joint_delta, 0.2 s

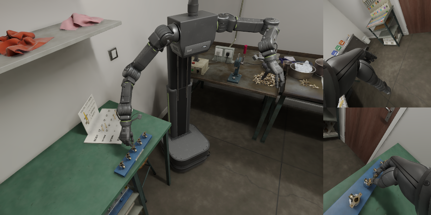R joints -19 45 23 80 47 -45 21, 376 -590 93, 9 17 -98, 76 -64 -5, 0, tips 13 31 104, 14 47 106, 6 36 57, -8 35 51, -18 34 46. L joints 80 61 -87 118 50 -69 65, 523 221 316, 0 0 -100, -100 0 0, 81, tips 13 10 103, 18 -89 104, 3 -90 105, -11 -90 102, -24 -88 86. Torso joints 931. Base. Camera 1047 -675 880, -71 30 -64, 44 90 -6

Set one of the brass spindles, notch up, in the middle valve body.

R496485499497488528496501t500505498i501494498m500500500r500500500l500499500 L500500500499500500500500 B500500500
